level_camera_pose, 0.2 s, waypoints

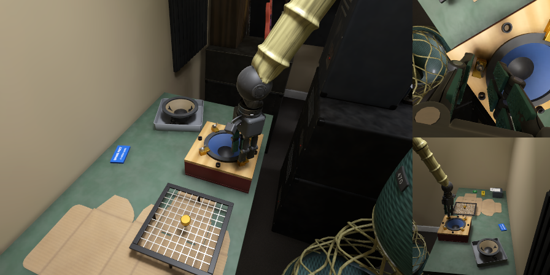R 127 497 518, 1 100 1, -42 0 91, 33. Camera 644, 2 65 76, 100 -2 0
R532624379501600501458500591033

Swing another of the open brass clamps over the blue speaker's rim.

R532630379501600501458500591033
